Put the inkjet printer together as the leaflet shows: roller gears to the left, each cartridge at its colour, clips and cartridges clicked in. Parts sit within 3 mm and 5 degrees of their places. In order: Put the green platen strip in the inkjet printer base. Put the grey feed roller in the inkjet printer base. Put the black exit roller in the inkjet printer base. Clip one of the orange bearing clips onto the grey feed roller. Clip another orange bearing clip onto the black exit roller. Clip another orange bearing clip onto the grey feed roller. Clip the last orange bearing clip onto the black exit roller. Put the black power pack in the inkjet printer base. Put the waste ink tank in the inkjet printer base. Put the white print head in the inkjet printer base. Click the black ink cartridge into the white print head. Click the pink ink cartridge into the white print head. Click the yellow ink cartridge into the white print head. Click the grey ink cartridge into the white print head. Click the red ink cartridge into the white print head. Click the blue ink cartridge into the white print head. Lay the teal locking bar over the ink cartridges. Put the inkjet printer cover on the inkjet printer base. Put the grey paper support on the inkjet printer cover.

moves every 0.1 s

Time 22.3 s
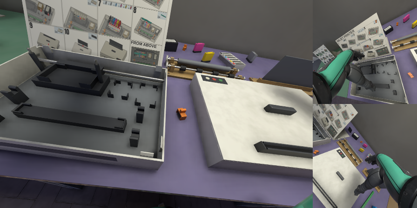C548 R588490292500600499470501595096t515488623i521606624m504606625r487607622l472604602e619499215 L488493294499600500529500404096t515512623i521394624m504394625r487393622l472396602e423478239

R500499500 L500499500
L486499501501500500500
L465499502502500501500
L448499503503500501500
L444499503504500501500e460515482
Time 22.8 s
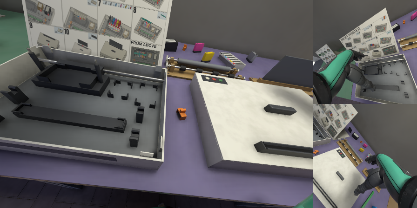C548 R588490292500600499470501595096t515488623i521606624m504606625r487607622l472604602e619499215 L472493295498600503529504404096t515512623i521394624m504394625r487393622l472396602e413481236

L444499503504500501500e462515479
L445498502503500502500e465517479
L446498502503500502500e468518479
L445499503504499501500e471519479
L445500503504499501500e473520478
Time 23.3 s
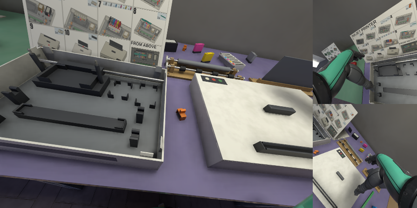C548 R588490293500600499470501595096t515488623i521606624m504606625r487607622l472604602e619499215 L444494297497599510530511405096t515512623i521394624m504394625r487393622l472396602e396490225

L445499503503500502500e476520478
L446499503503500502500e479520479
L446499503504500501500e481520479
L453499502503500501500e485517482
L464498502502499501500e490512486
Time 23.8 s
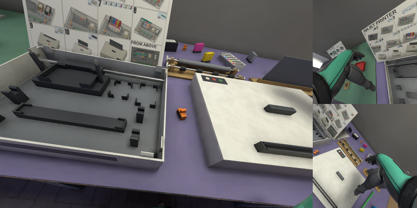C548 R588490292500600499470501595096t515488623i521606624m504606625r487607622l472604602e619499215 L417493299495599515529516406096t515512623i521394624m504394625r487393622l472396602e386500215

L479499501
L492499500501500501500
hold
hold
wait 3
L500498500
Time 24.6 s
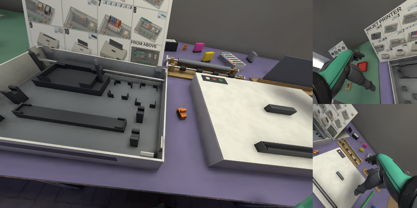C548 R588490292500600499470501595096t515488623i521606624m504606625r487607622l472604602e619499215 L414493299494598516529517406096t515512623i521394624m504394625r487393622l472396602e384501213

hold
L501498500
hold
hold
L498477499502500500500
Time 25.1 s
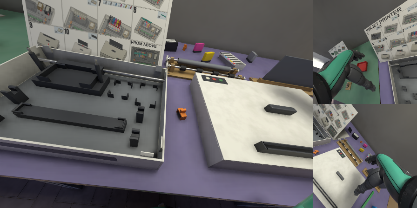C548 R588490292500600499470501595096t515488623i521606624m504606625r487607622l472604602e619499215 L414493299494598516529517406096t515512623i521394624m504394625r487393622l472396602e384501213

L495456497503500501500
L491446493504500501500
L486450490504499502500
L476457485504499502500
L467466480504500501500
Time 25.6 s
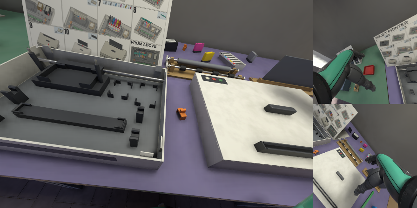C548 R588490292500600499470501595096t515488623i521606624m504606625r487607622l472604602e619499215 L408470295491597522529524407096t515512623i521394624m504394625r487393622l472396602e390493215

L459478476505500501500
L455489474505500502500
L454496473504500502500
L455499474504499501500e486520485
L464500479503499501500
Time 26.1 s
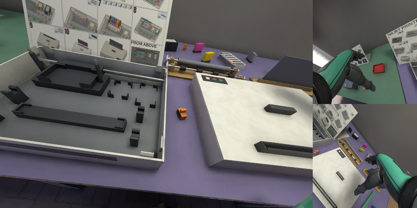C548 R588490292500600499470501595096t515488623i521606624m504606625r487607622l472604602e619499215 L385464283490595530529532410096t515512623i521394624m504394625r487393622l472396602e384499207

L475500485502500501500
L487499492
hold
hold
hold
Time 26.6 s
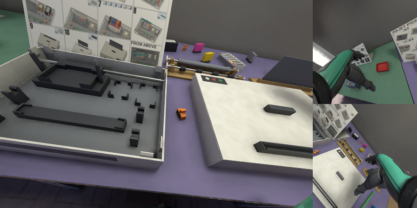C548 R588490293500600499470501595096t515488623i521606624m504606625r487607622l472604602e619499215 L378464279489594532528534410096t515512623i521394624m504394625r487393622l472396602e382501204

hold
R500498499
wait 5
R500498500
hold
R500498500
hold
hold
hold
Ri501500500r500492501l500499501
Ri502500500m501500500r500462496l502480507
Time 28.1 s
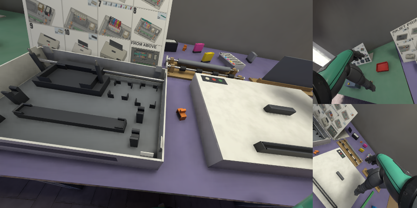C548 R587490292500600499470501595096t515488623i521606624m504606625r487605622l472604602e619499215 L378464279489594532528534410096t515512623i521394624m504394625r487393622l472396602e383501205

Rm502500500r502437471l505448498
Rm502500500r502446450l507437471
Ri501500500r502472451l505458452
Rr501495472
Rl500500482
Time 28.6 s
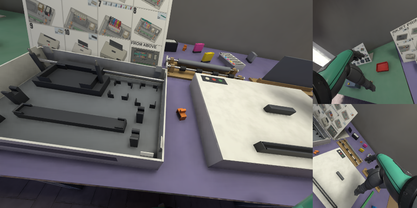C548 R587490292500600499470501595096t515488623i524605624m506606625r490540569l478538565e619499215 L378464279489594532528534410096t515512623i521394624m504394625r487393622l472396602e383501205

Rr500501497
R501496499r500500498l501500498 L500496499
R501491498e507501507 L501490497e500497504
R501483497501500500500e512497511 L502482496501500501500e500491505
R501477497e513489510 L502474496e501483503
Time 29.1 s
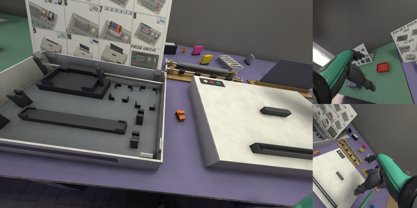C547 R587489293500600500469500595096t515488623i524605624m506606625r490540566l479539560e621500218 L378464279489594532529534410096t515512623i521394624m504394625r487393622l472396602e383501207

R501473497501500500500e511482509 L501471496e503478504
R500469498e508478508 L500468497e505475505
R500472500e507478506 L499473500e504477502
R500477501e506479504 L499477501e502480499
R500478501e506480502 L499479501e502481497
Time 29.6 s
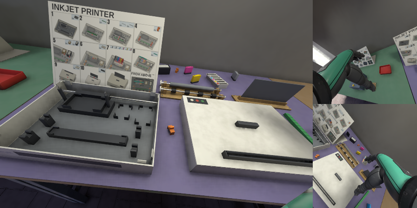C542 R584494302500600501468499595096t515488623i524605624m506606625r490540566l479539560e622508232 L375468286488594533529535411096t515512623i521394624m504394625r487393622l472396602e383508217

R500478500e505480502 L500478500e502481498
R500478500e505480502 L500478500e503481498
R499479501e505480502 L500479501e503481498
R499479501e505480502 L499480502e502482497
R499478501e504479502 L499479502e503481499
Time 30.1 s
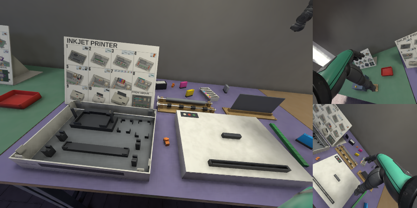C538 R581499311500600501468499595096t515488623i524605624m506606625r490540566l479539560e622513241 L372474293487594533530535411096t515512623i521394624m504394625r487393622l472396602e382513223

R500478501500500500500e504480502 L500479501e503482499
R500479502499500500500e503480503 L500480502e504482501
R499481502e503482504 L499483503e504484502
R499486503e504488505 L499488504499500499500e502489502
R499493503500500500500e504496506 L499494503e502495503
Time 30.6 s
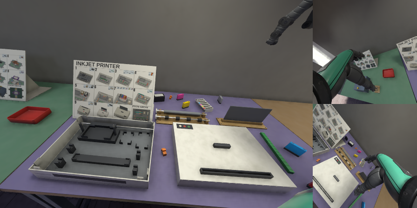C534 R578504318500600500467500594096t515488623i524605624m506606625r490540566l479539560e621517250 L369479300488594532530534411096t515512623i521394624m504394625r487393622l472396602e382518230

Re502502506 L499499502e501501503
hold
hold
L500496499
Ri500498501
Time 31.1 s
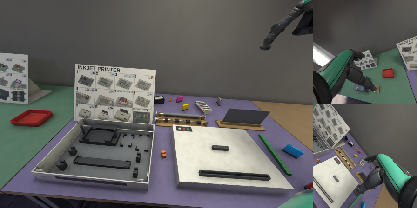C534 R578506320500600499467501594096t515488623i524605624m506606625r490540566l479539560e621519252 L369481301488594532531534411096t515512623i521394624m504394625r487393622l472396602e382520231

R515498500500500500500t500506501i500491501m500494500e502502495
R537498502t500511501i500486501m500488500e503501484
R554498503t500511501i500488500m500488500e503501481
R560499503t500513500i500490499m500488500e503505488
R560499503t500513500i500489500m500488500e502506495
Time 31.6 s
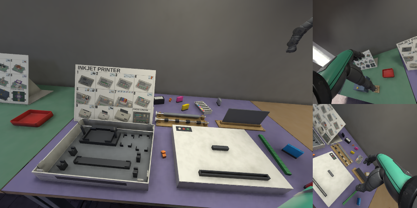C534 R594506321500600500467500594079t515499624i524591625m506595625r490540566l479539560e622520246 L369481301488594532531534411096t515512623i521394624m504394625r487393622l472396602e382520231

R559501503t500513500i500488500m500488500e501500492
R557505503t500513500i500487500m500488500e500496490
R556511502t500511500i500488500m500488500e501499494
R551522502t500510500i500495500m500489500e502508495
R545533503t500503500i500496500m500495500e504514492
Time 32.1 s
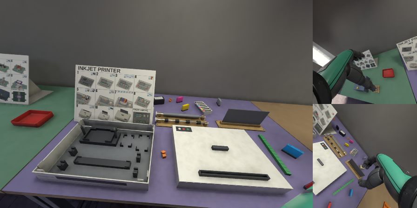C534 R626512323499600500467500594039t515519624i524572625m506574625r490540566l479539560e623521243 L369481301488594532531534411096t515512623i521394624m504394625r487393622l472396602e382520231

R535541503500496499500t500502500m500496500
R524546501500489499500t500499500i500499500m500499500
R513549500500484499500t500508499i500496500m500495499r500500499l500500499
R506549500500482499500t500502500i500499500m500499500r501500500
R503550501500481500500t500507499i500497499m500497499r500500499
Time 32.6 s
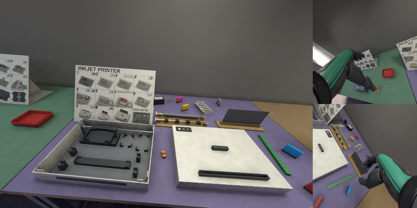C534 R637534323500600500452500588031t515523624i524569625m506569625r490540566l479539559e625530239 L369482301488594532531534411096t515512623i521394624m504394625r487393622l472396602e382521231

R501550500499480500500t500499500i500502500m500502500r500500501
R501550500499480500500
R500550500500480500500l500500501
R500550500500480500500
R500550500500480500500
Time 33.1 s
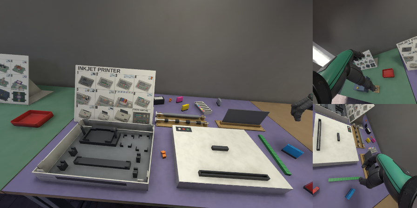C534 R638561323500600499424500565032t515524624i524570625m506571625r490540566l479539560e625534239 L369482301488594532531534411096t515512623i521394624m504394625r487393622l472396602e382520231

R500550500500480500500
R500550500500480501500
R500550500500480500500
R500550499500481500500
R500543499500484500500
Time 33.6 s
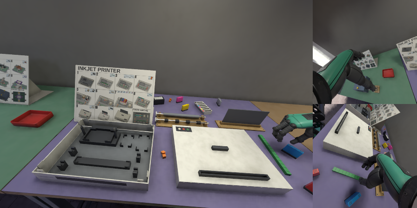C534 R638588323499600499406500535032t515524624i524570625m506571625r490540566l478539560e625538247 L369481301488594532531534411096t515512623i521394624m504394625r487393622l472396602e382520231

R500532500500489500500
R500518500500494500500
R500507500
hold
hold
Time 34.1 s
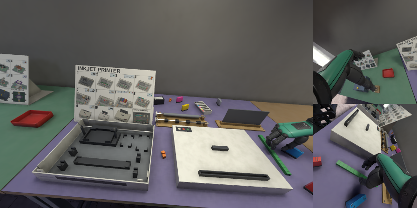C534 R638600323499600499402499521032t515524624i524570625m506571625r490540566l478539560e624539251 L369481301488594532531534411096t515512623i521394624m504394625r487393622l472396602e382520231

R500500500
R501511501
R502521502500501500500
R501520502
R500511501
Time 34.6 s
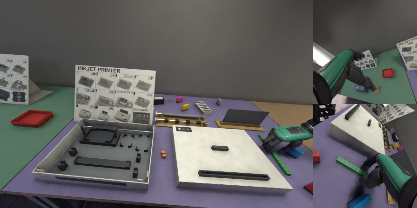C534 R638608324499600499402499522032t515524624i524570625m506571625r490540566l478539560e624540254 L369481301488594532531534411096t515512623i521394624m504394625r487393622l472396602e382520231

R500503500500500500500
hold
hold
Rt500502500i500497500m500498500
R500499500t500504500i500495500m500496500
hold
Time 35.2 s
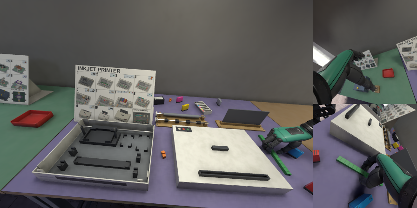C534 R638608324499600499402499522028t515525624i524568625m506569625r490540566l478539560e624540254 L369481301488594532531534411096t515512623i521394624m504394625r487393622l472396602e382520231

Rt500504500i500495500m500496500
Rt500503500i500495500m500496500
Rt500503500i500495500m500496500
Rt500503500i500495500m500496500
Rt500503500i500495500m500496500
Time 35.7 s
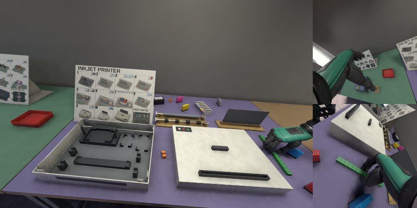C534 R638608324499600499402499522017t515530624i524561625m506563625r490540566l478539560e624540254 L369481301488594532531534411096t515512623i521394624m504394625r487393622l472396602e382520231

Rt500503500i500495500m500496500
Rt500499500i500499499m500496500
Ri500500499m500496500
Rm500495500
Rt501509498i499495499m500498499r500500499l500500499
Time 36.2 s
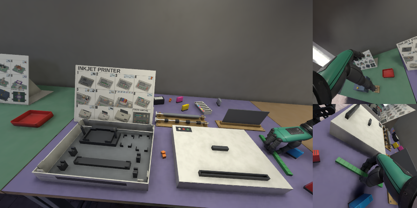C534 R638608324499600499402499522015t515529624i524559625m506558626r490540566l478539560e624540254 L369481301488594532531534411096t515512623i521394624m504394625r487393622l472396602e382520231

Rt501518495i498491498m500496497r500500497l501500497
Rt502524492i498489496m500493495
Ri498489496r500500497l501501497
Rt502520493m499491496r500500497l501501497
Rr500500497
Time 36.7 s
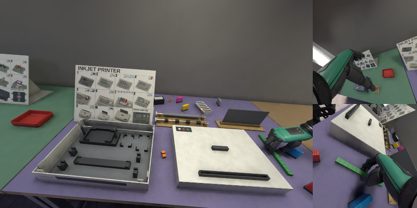C534 R638608324499600499402499522011t515532624i524557625m507558625r490540563l479540557e624540254 L369481301488594532531534411096t515512623i521394624m504394625r487393622l472396602e382520231

Rr500500497l500500498
R499495500500501500500r500500497l500500498
R496477500500505500500
R491457501500510500500r500501497l500501498
R480451502500514500500
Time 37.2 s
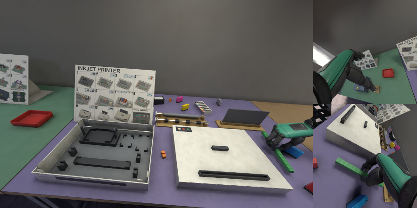C534 R636600324499600499404499529011t515532624i524557625m506558625r490540559l479540553e624538249 L369481301488594532531534411096t515512623i521394624m504394625r487393622l472396602e382520231

R467457504500516500500
R456468507500516500500r499501499l500501499e501498472
R450478508500516501500
R446487509501516501500
R444492508501517501500i498488496r500502499
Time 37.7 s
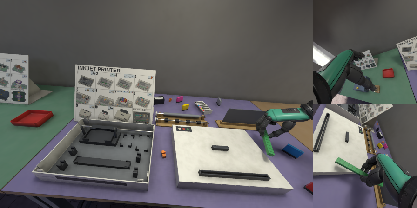C534 R617585327499600499415500552011t515532624i524557625m506558625r490541557l478542551e625536236 L369481301488594532531534411096t515512623i521394624m504394625r487393622l472396602e382520231

R444496508500517501500
R444498508500516501500
R444499509501516501500
R443499509501516501500
R443499509500517501500
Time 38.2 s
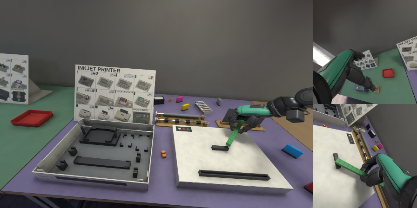C534 R585584332499600499436499577011t515532624i524557626m506558625r490543556l478542551e625531235 L369481301488594532531534411096t515512623i521394624m504394625r487393622l472396602e382520231

R443498509500517501500e500496522
R444498509501516501500e500503528
R444498509501516500500
R443499508500517500500
R443499509500517501500
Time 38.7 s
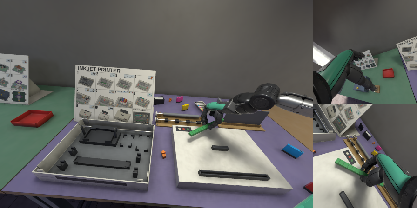C534 R556584336499600499460500592011t515532624i524557626m506558625r490543556l478542551e624532252 L369481301488594532531534411096t515512623i521394624m504394625r487393622l472396602e382520231

R443498509501517501500
R444498509501517500500
R444498509501517500500
R445499508500516500500
R455499506500513500500
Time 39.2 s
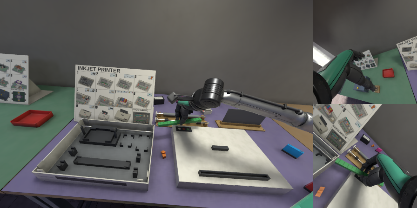C534 R527584341498600500489499599011t515532624i524557626m506558625r490543556l478542551e609545284 L369481301488594532531534411096t515512623i521394624m504394625r487393622l472396602e382520231

R469499504500509500500
R485498502500505500500
R495498500
R500499499501500500500
Rt504520493i497488495e502497499
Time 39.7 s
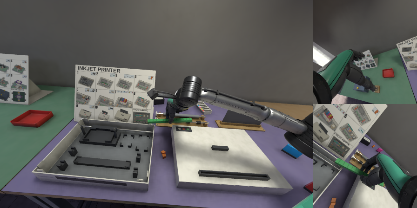C534 R518584342499600501498499600011t515532624i524557626m506558625r490543556l478542551e601549293 L369481301488594532531534411096t515512623i521394624m504394625r487393622l472396602e382520231

hold
hold
B499500499
B492503495
B479509488
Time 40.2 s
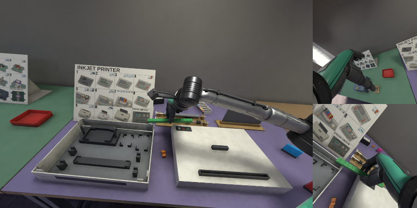C534 R519584342499600501497499600011t515532624i523557625m506558625r490543556l478542551e601548292 L369481301488594531531534411096t515512623i521394624m504394625r487393622l472396602e382520230

B465515479
B455519473
B450522471
B452521472
B460517476
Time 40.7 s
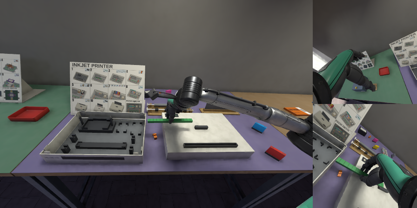C534 R518583342498600501497498600011t515532624i523557625m506558625r490543556l478542551e601548294 L369481301488594532531534411096t515512623i521394624m504394625r487393622l472396602e382520232

Rt502520494i498487495m500493497 B473511483
B487506492
R500501505499500500500
hold
hold
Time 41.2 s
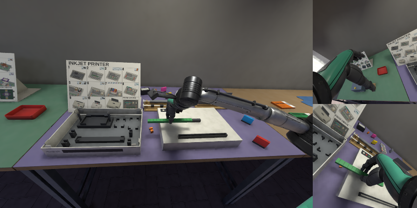C534 R518584342499600501497499600011t515532624i523557625m506558625r490543556l478542551e601548292 L369481301488594532531534411096t515512623i521394624m504394625r487393622l472396602e382520231

hold
hold
hold
hold
hold
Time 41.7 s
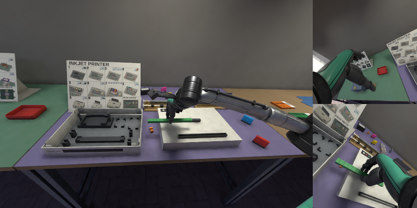C534 R518584342498600501497499600011t515532624i523557625m506558625r490543556l478542551e601548293 L369481301488594532531534411096t515512623i521394624m504394625r487393622l472396602e382520231

hold
hold
R478498496
R456499493
R443499492
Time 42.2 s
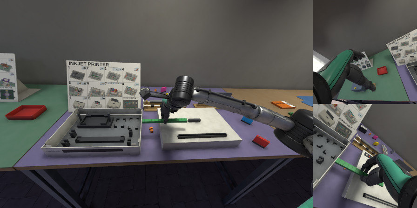C534 R510584341498600501497499600011t515532624i523557625m506558625r490543556l478542551e594550298 L369481301488594532531534411096t515512623i521394624m504394625r487393622l472396602e382520231

R444499492e449507528
R445499491e448505523
R446498491500500500500e447503519
R445498491e446502515
R445499492e446500510
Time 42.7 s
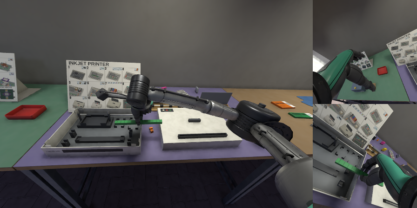C534 R481583337499600500498500600011t515532624i523557625m506558625r490543556l478542551e566552310 L369481301488594532531534411096t515512623i521394624m504394625r487393622l472396602e382520231

R445501492e447500505
R446501491e448500501
R447506491e449501498
R448511492
R453520494500500501500
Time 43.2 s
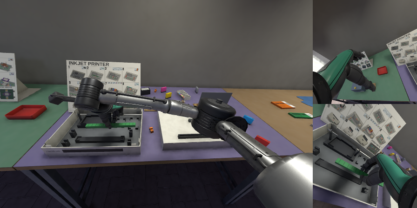C534 R456586333500600500498500600011t515532624i523557625m506558625r490543556l478542551e539552310 L369481301488594532531534411096t515512623i521394624m504394625r487393622l472396602e382520231

R460528494
R476530496
R490525498
R499514501
R501505500500500500500
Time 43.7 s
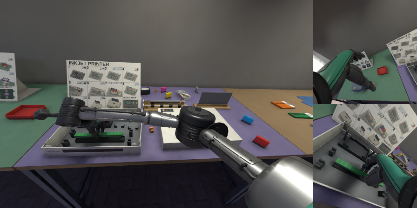C534 R442599331499600499498501600011t515532624i523557625m506558625r490543556l478542551e529557306 L369481301488594532531534411096t515512623i521394624m504394625r487393622l472396602e383520231

Rt504520493
hold
hold
R500501500500500502500
R501503500500500503500
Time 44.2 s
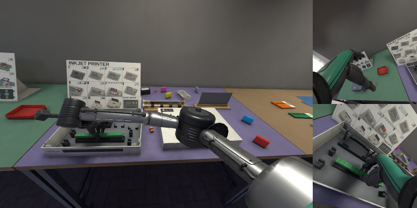C534 R442600331498600500498500600011t515532624i523557625m506558625r490543556l478542551e529557306 L369481301488594532531534411096t515512623i521394624m504394625r487393622l472396602e383520231

R501505499500500503500
R501505499
R500505500e502501500
R500505500e501500500
R500505500
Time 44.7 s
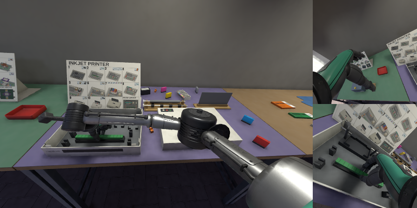C534 R442603331496600500498500600011t515532624i523557625m506558625r490543556l478542551e530558306 L369481301488594532531534411096t515512623i521394624m504394625r487393622l472396602e382520231

R501504500
hold
R500502500500500500500t502511496i499493497m500496498
Rt500501500i500499500m500499500
Rt500499500i500501500m500501500
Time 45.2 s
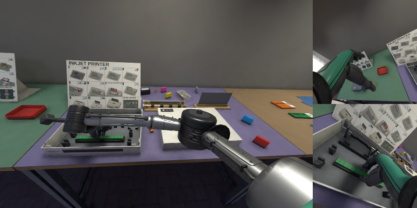C534 R442604331495600500498500600013t515530625i523557626m506558625r490543556l478542551e531559306 L369481301488594532531534411096t515512623i521394624m504394625r487393622l472396602e382520231

Rt500499500i500502500m500502500
Rt500499500i500502500m500503500
Rt500498500i500503500m500503500
Rt501496500i500507500m500505500r500499502l500499502
Rt501498500i500506500r500499504l500499503
Rt501500500r500497505l501497504
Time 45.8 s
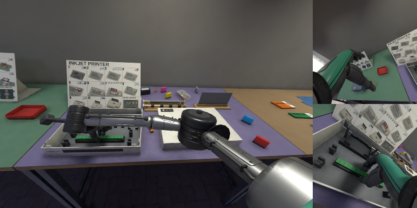C534 R442604331496600500498500600023t515526625i523564626m506564625r490542558l478541553e530559306 L369481301488594532531534411096t515512623i521394624m504394625r487393622l472396602e382520231

Rt500502500r500498506l501499505
Rr500500504l500500503
Rr500501504l500500503
Rr500500502
Rr500500502
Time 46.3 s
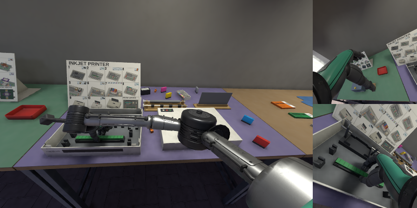C534 R442604331496600500498500600022t515528625i523566626m506565625r490541565l478539558e530559306 L369481301488594532531534411096t515512623i521394624m504394625r487393622l472396602e382520231

Rr500499501l501500501
R500495500 L500508500
R500485500 L500528499
R505476504501500500500 L500544499
R514470514502500500500 L499551499500500500500
